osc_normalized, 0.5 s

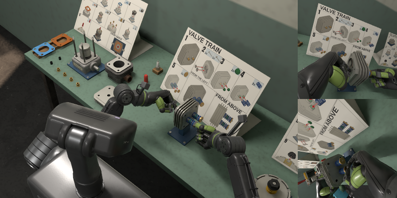R 539 42 112, 0 100 -5, 50 -5 -87, 0, tips 17 37 104, 19 54 104, 7 44 72, -10 40 64, -21 39 58. L 545 126 115, 15 -81 -57, -98 -18 0, 0, tips 21 -44 80, 17 -48 124, 6 -44 74, -10 -40 66, -22 -39 60. Base. Camera -230 -403 1127, 53 46 -71, 66 -76 0

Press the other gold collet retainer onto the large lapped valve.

[0.003, -0.060, 0.002, 0.000, 0.000, 0.000, 1.00, 0.000, 0.000, 0.000, 0.000, 0.000, 0.000, 0.001, 0.001, -0.031, 0.001, -0.001, -0.032, 0.001, 0.001, -0.024, 0.000, 0.006, 0.000, 0.000, 0.000, 0.000, 1.00, 0.000, 0.000, 0.000, -0.005, -0.012, 0.004, 0.000, 0.000, 0.000, 0.000, 0.000, 0.000, 0.000, 0.000, 0.000, 0.001, 0.000, 0.001]
